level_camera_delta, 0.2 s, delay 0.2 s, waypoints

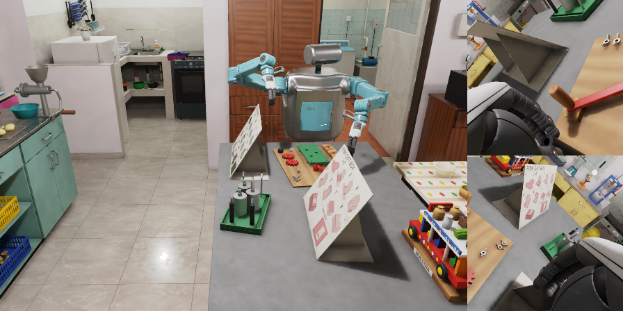R 190 537 1876, 0 100 0, 1 0 -100, 27, tips 15 26 124, 24 68 126, 7 68 125. L 578 723 1681, 0 100 0, 39 0 92, 9, tips 15 -35 125, 24 -59 125, 7 -59 126. Base. Camera 854, 0 41 91, 100 1 0

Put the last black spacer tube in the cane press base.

R500471500499499500502t500499500i500501499m500500500 L519487515500499500491t501490497i499504499m500506498 B500501500
